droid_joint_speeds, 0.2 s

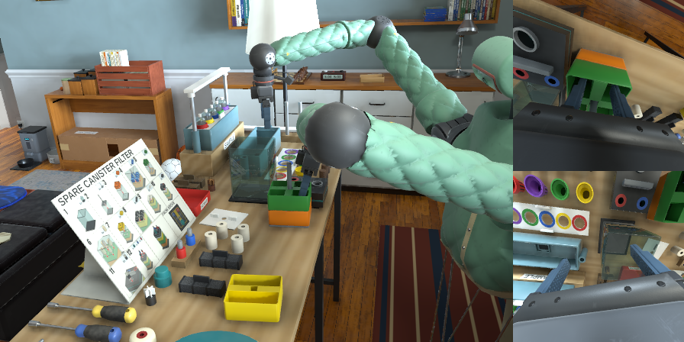R joints -16 121 26 111 -60 85 -149, 640 -476 247, 0 0 -100, 0 100 0, 110. L joints 116 9 -101 116 -86 73 -87, 557 -210 106, 25 -6 -97, 24 97 0, 44. Torso joints 594. Base. Camera 755 1066 717, -4 -92 -39, -100 7 -5

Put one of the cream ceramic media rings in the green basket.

[0.00, 0.00, 0.00, 0.00, 0.00, 0.00, 0.00, 0.00, 0.09, 0.06, 0.09, -0.02, 0.14, 0.08, -0.05, 0.60, -0.002, 0.000, 0.000, 0.00]
